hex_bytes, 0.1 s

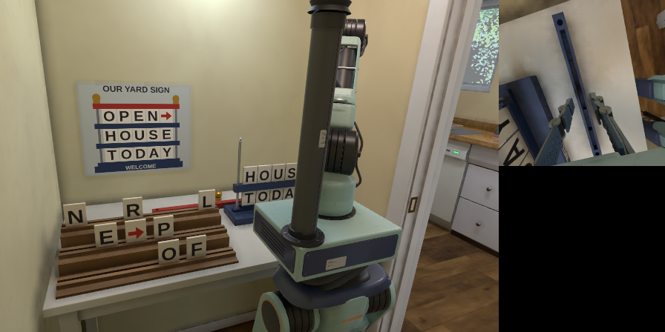R 305 508 1102, 0 100 -1, 37 -1 -93, 38. Base. Camera 572, 2 30 95, 100 -6 0

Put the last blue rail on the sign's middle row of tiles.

8027FB876800800800B92800800800
